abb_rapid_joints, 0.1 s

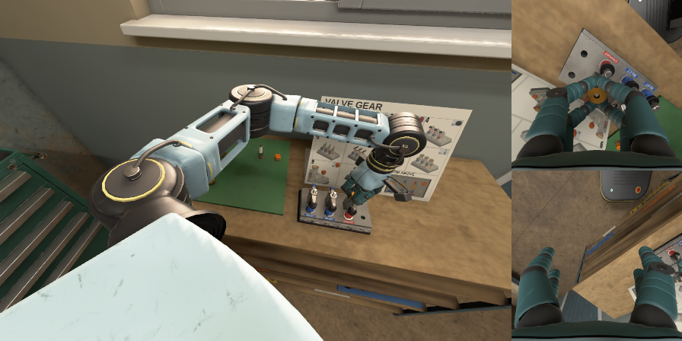R joints -5 135 22 118 -44 80 125, 376 -263 304, 0 0 -100, 0 100 0, 112, tips 19 -66 131, 19 66 131, -19 66 131, -19 -66 131. L joints 84 30 -87 90 -96 90 -137, 503 102 109, 0 0 -100, -96 28 0, 0, tips 19 5 130, 19 -7 131, -19 -5 130, -19 7 130. Torso joints 690. Base. Head 51 50. Camera 103 60 566, 40 50 -77, 78 -63 0
T_ROB_R: MoveAbsJ [-5.1,135.0,22.3,118.1,-44.0,80.2,125.3], vmax, fine, tool0;
T_ROB_R: g_MoveTo 111.7;
T_ROB_R: Set_thumb [18.6,-65.8,131.2];
T_ROB_R: Set_index [18.6,65.7,131.2];
T_ROB_R: Set_middle [-18.6,65.7,131.2];
T_ROB_R: Set_ring [-18.6,-65.7,131.2];
T_ROB_L: MoveAbsJ [83.9,30.2,-86.8,89.7,-95.6,89.7,-136.8], vmax, fine, tool0;
T_ROB_L: g_MoveTo 0.0;
T_ROB_L: Set_thumb [19.2,5.3,130.0];
T_ROB_L: Set_index [18.6,-6.7,130.7];
T_ROB_L: Set_middle [-18.6,-5.4,129.8];
T_ROB_L: Set_ring [-18.6,6.7,130.3];
Set_torso [690.5];
Set_base [0.0,0.0,0.0];
Set_head [50.9,50.1];

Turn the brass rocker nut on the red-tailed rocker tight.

T_ROB_R: MoveAbsJ [-5.0,135.0,22.2,118.2,-44.0,80.2,125.3], vmax, fine, tool0;
T_ROB_L: MoveAbsJ [84.4,29.8,-87.5,89.2,-94.9,89.9,-165.8], vmax, fine, tool0;
T_ROB_L: g_MoveTo 0.3;
T_ROB_L: Set_thumb [18.6,1.3,127.6];
T_ROB_L: Set_index [18.6,3.9,126.0];
T_ROB_L: Set_middle [-18.6,2.5,126.2];
T_ROB_L: Set_ring [-18.6,-3.5,125.6];
Set_base [0.0,-0.1,0.0];
